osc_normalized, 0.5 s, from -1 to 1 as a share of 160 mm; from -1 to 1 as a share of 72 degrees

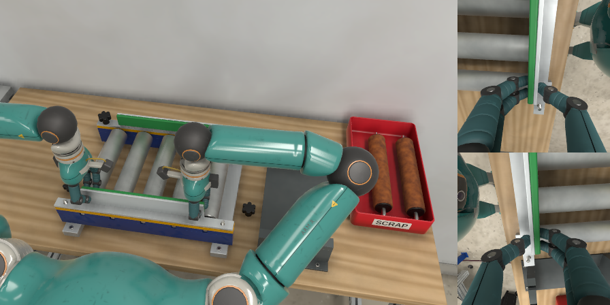R 318 -116 122, 5 1 -100, 100 0 5, 7, tips 0 -11 145, 12 13 146, -12 13 146. L 318 148 120, 4 0 -100, -100 0 -4, 7, tips 0 12 145, 12 -12 146, -12 -12 146. Base. Camera -211 -262 920, 66 10 -74, 15 -99 1

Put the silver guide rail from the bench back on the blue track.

[0.003, 0.001, 0.002, 0.000, 0.000, 0.000, 0.78, 0.000, -0.147, 0.062, 0.000, 0.132, 0.048, 0.000, 0.130, 0.043, 0.002, 0.000, 0.001, 0.000, 0.000, 0.000, 0.78, 0.000, 0.140, 0.065, 0.000, -0.117, 0.041, 0.000, -0.126, 0.046, 0.000, 0.000, 0.000]
